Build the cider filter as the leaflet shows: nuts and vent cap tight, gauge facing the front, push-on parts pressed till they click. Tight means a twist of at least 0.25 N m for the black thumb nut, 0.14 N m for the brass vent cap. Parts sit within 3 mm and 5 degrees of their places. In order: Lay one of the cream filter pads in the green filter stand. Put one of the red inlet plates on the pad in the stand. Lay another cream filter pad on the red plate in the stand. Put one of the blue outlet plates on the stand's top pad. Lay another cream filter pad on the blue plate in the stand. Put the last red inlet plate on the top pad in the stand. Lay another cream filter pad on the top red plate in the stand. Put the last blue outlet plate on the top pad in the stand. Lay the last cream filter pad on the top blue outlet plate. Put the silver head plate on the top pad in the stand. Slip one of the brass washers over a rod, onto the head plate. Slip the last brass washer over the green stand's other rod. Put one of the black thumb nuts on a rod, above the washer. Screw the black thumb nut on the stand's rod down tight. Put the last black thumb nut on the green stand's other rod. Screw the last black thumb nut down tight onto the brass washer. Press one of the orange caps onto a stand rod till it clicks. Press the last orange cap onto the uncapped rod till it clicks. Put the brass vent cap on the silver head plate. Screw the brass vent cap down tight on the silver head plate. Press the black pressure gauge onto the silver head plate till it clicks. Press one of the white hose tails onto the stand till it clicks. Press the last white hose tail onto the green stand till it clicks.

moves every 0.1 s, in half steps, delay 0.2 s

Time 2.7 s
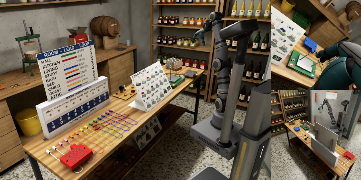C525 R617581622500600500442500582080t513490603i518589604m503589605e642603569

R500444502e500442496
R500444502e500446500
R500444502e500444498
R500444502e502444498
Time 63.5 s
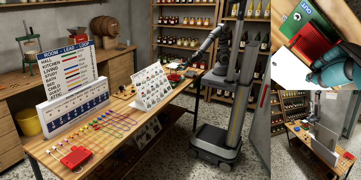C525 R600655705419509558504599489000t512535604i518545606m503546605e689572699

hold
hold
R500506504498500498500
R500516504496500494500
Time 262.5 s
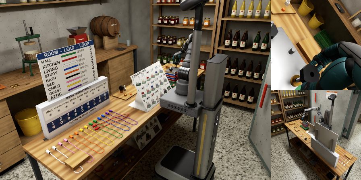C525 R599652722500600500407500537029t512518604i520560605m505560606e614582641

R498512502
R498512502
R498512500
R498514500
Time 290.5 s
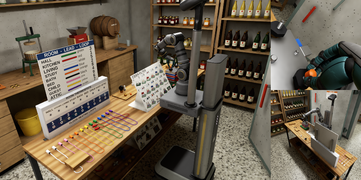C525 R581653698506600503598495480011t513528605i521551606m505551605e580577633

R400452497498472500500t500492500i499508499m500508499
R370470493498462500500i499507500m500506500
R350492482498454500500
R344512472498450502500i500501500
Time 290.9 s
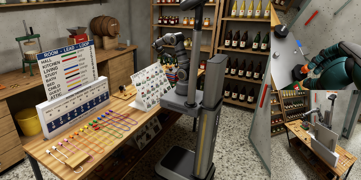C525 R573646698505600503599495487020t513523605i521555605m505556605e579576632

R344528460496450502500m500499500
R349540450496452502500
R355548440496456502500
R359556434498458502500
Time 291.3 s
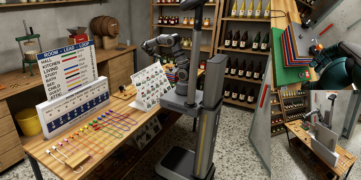C525 R544647693504600503598495519028t512519605i520559605m505560605e570580631

R367562427498458504500
R373566423498458504500
R381570415496458504500
R385576411496456502500
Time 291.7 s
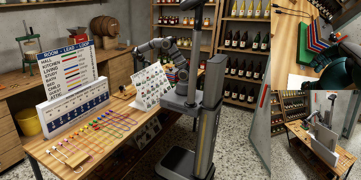C525 R520657681503600502590496543027t512519605i520559605m505559605e560585630

R393580405496454502500e446542483
R401584403498454502500e448544481
R413584407498456504500
R427580415498462504500
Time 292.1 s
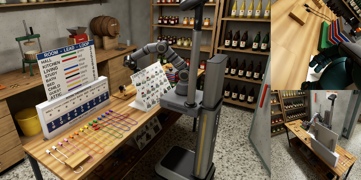C525 R501670665502600501576498565027t512519605i520559605m505559605e550592627

R447566433498472502500
R466548456498482502500
R484526478
hold
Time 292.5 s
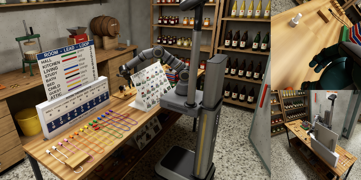C525 R489683651501600500561499579027t512519605i520559605m505559605e543599623

hold
hold
hold
hold
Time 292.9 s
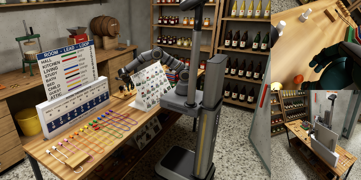C525 R488685649500600500559500581027t512519605i520559605m505559605e543599622

hold
R502498502
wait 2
R502510504
R504522504
R504540504
R502548502
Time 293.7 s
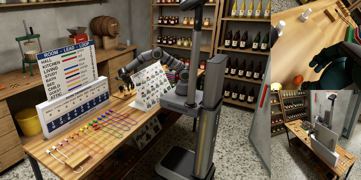C525 R488686649500600500559500581027t512519605i520559605m505559605e542600623

R502544502
R500530502
R502514502
hold
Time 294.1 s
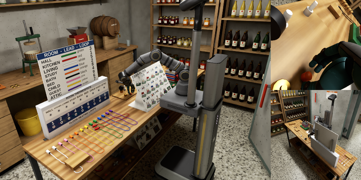C525 R488694649500600500559500581027t512519605i520559605m505559605e540603623

hold
R500500502
hold
Rt500504500i500497500m500498500
Rt500506500i500495500m500495500
Rt500506500i500495500
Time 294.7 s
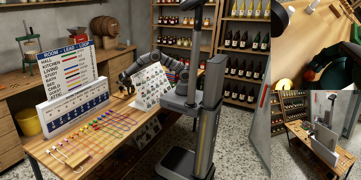C525 R488695650500600500559500581027t512520605i520559605m505559605e540604623

Rt500505500i500495500m500495500
Rt500505500i500495500m500495500
Rt500505500i500495500m500495500
Rt500505500i500495500m500495500
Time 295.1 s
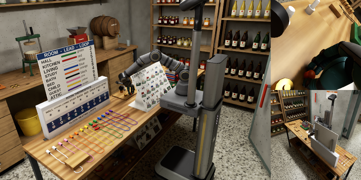C525 R488695650500600500559500581014t513526605i520553605m505553605e540603623

Rt500501500i500499500m500495500
Rt500504498i499498499m500499499
Rt501510496i499496498m500498498
Rt501512496i499495498m500497498
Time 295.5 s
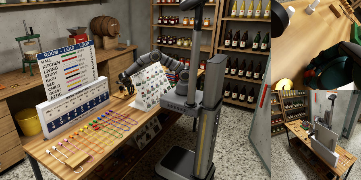C525 R488695650500600500559500581010t512527605i520551606m505549606e540603623

hold
Ri499494498m500496498
hold
hold
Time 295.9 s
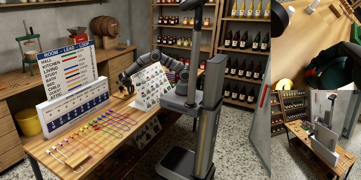C525 R488695650500600500559500581008t513530604i520550605m505550605e540603623

R502494502t501510497m500496498
R502486504500502500500
R510466512500506500500
R520444524500512500500t501511497m500495498
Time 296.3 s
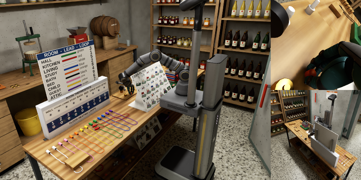C525 R488694650500600500559500581007t513530604i520550605m505550605e540603623

R540420546502518498500
R557404567502522498500i498493498
R575398581500522498500
R589402589500520498500t502513496m499494498
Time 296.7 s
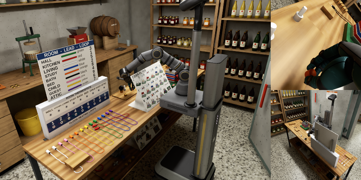C525 R493682656501600501566499575007t512530604i520550605m506550605e545596624

R603410591500518498500
R611418591500516498500
R617426589500516498500
R623434589500514498500
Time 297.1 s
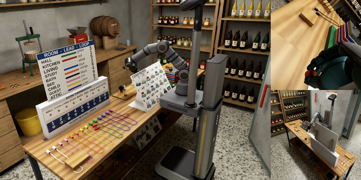C525 R507668669501600500573499568007t513530604i520550605m505549605e554588627

R627440587500514496500
R631446585500512496500
R633452583500512498500
R637460581502512498500
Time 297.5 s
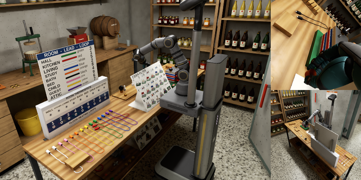C525 R530656686502600500579498561007t513530604i520550605m505549605e570578627

R641466580502514498500
R643470578502514498500
R643474576500514498500
R645480574500512498500
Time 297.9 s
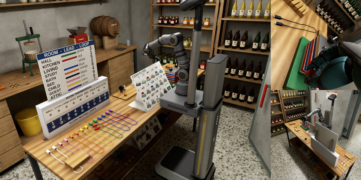C525 R554650700502600501584498555007t513530604i520550605m505549605e579575627

R647486572500514498500
R647492570502514498500
R641502564502516498500t500512495i499492497
R627508555502516498500e514508536
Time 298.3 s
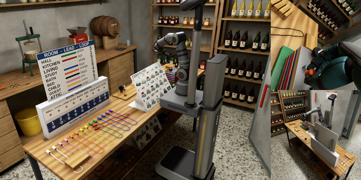C525 R578647713503600500588498548007t513530604i520550605m505549605e583575629

R598510541502514498500e512510534
R568510529500510498500
R534508514
R514504506
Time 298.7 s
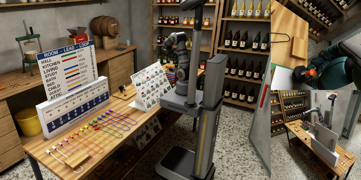C525 R597648721504600500591497541007t512530604i520549605m505549605e585576635

hold
hold
hold
hold
Rt503512496
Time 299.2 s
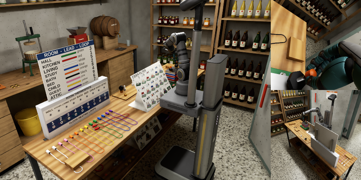C525 R599649722504600500592496540006t512530604i520549605m505549605e585577635

R498500500
R496500500
hold
hold
hold
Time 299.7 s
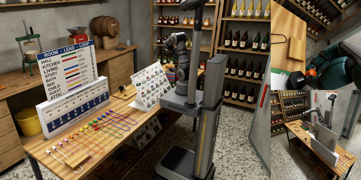C525 R599649721504600500592496540007t513530604i520549605m505549605e585577635

hold
R500502500502500500500
R500504500
R500508500
R500510500
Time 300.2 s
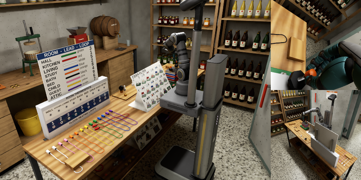C525 R598649721504600501592496540007t513530604i520549605m505549605e585577635

R500514500
R500514500502500500500
R500514500
R500514500
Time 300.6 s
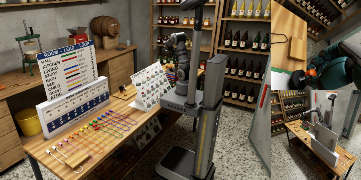C525 R599651721504600501592496540007t513530604i520549605m505549605e585577636

R500512500
hold
R500504502
hold
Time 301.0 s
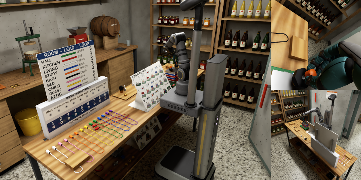C525 R599653721504600502592495540006t513530604i520549605m505549605e585577636

hold
R498510502
R498516500
hold
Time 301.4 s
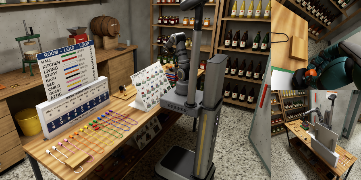C525 R599654721504600502592495540006t513530604i520549605m505549605e585577636

hold
R500502502t501512497
R500494502
R500492500
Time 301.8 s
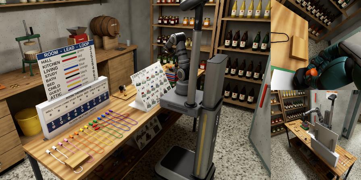C525 R599654721504600502592495540006t513530604i520549605m505548604e584577636

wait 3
R500498502t500506498i499496499m500497499
Rt500499500i500499500m500499500
R496490500i500501500m500501500
R488478498t500499500i500502500m500502500
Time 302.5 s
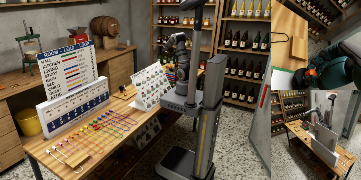C525 R599654721504600502592496540008t512529605i520550605m505549605e585577636

R466460490t500499500i500502500m500503500
R436450479t500497500i500502499m500502499
R398458465t500491499i499508499m500506498
R373474451t500487500i500512500m500510499
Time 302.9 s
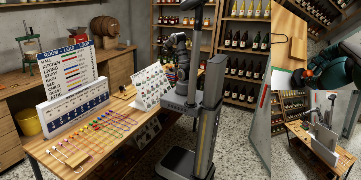C525 R595648720504600502592495540013t512527605i521553605m504554606e585576634

R359494436i500509501m501509500
R353508428498496500500t500494500
R353520422498492500500
R355528420498486500500i499500500
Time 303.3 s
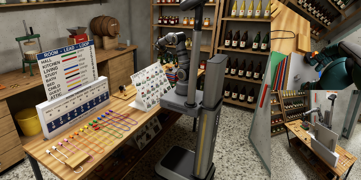C525 R575645712504600502592495540034t512516605i521563606m505563605e583575630

R359534418498484502500
R361538417498482502500
R363540415498482502500
R363544415498480502500
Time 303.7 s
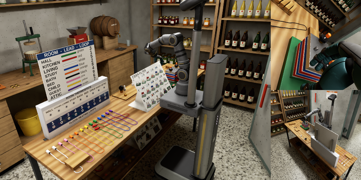C525 R548651696504600502588496548035t512515605i520563606m505563605e576576628

R365546413498480502500
R367548413498480504500
R369550411498482504500
R371552411498482502500
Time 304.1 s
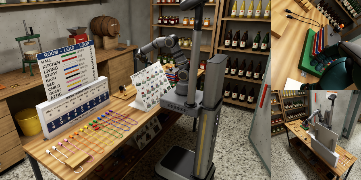C525 R525659681503600502581496558035t512515605i520563606m505563605e566580627

R371556411498482502500e424552499
R371558411498480502500
R373560411498478504500
R377562411500476504500
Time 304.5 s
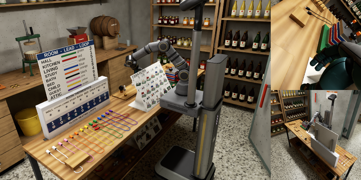C525 R503668665502600501575498566035t512515605i520563606m505563605e553589627

R385564415500476504500
R399562423500476504500
R423550443498478504500
R448536461498482502500
